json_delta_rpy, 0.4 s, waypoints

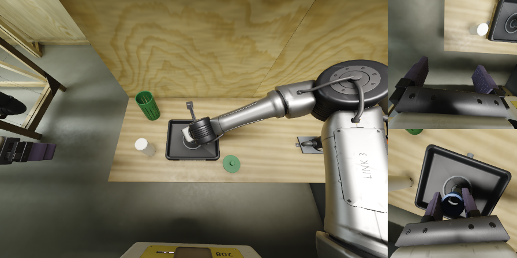R 449 19 179, 37 24 -90, 51 -86 -2, 41. L 291 407 407, 23 -4 -97, -9 -100 2, 94. Base. Head 2 66. Camera 219 2 714, 41 1 -91, 3 -100 0

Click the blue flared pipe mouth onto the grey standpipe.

{"right": {"position": {"x": 3.9, "y": -3.3, "z": -2.0}, "rotation": {"roll": 0.0, "pitch": -0.1, "yaw": 0.0}, "grip": 0.30}, "left": {"position": {"x": 0.0, "y": 0.0, "z": -0.1}}, "base": {"forward": 0.0, "left": -0.1, "turn_left": 0.0}}
